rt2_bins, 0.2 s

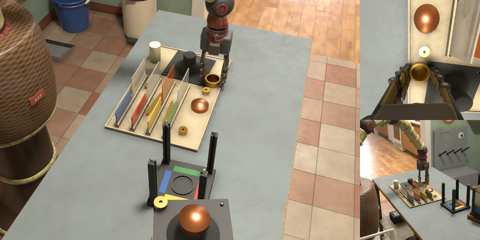R 616 378 33, 1 1 -100, -96 -26 -1, 50. Base. Camera 977 -569 881, -31 62 -72, 88 47 2

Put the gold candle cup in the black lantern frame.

0 127 128 129 128 128 128 169 128 128 128
